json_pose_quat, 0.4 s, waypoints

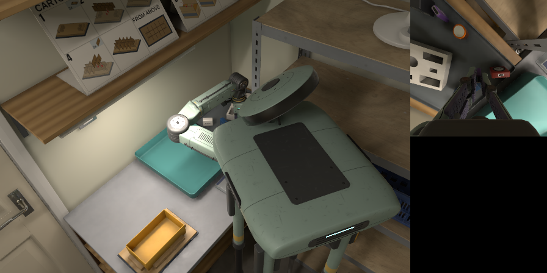R 632 -74 88, 0 0 -100, -94 33 0, 9. Base. Camera -563 380 1300, 68 -15 -71, -30 -95 -9
{"arm": {"position": [0.632, -0.074, 0.088], "rotation": [0.001, -0.577, 0.817, 0.000], "gripper": 0.009}, "base": [0.000, 0.000, 0.000]}

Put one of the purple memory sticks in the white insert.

{"arm": {"position": [0.671, -0.097, 0.111], "rotation": [0.002, -0.664, 0.748, -0.001], "gripper": 0.007}}
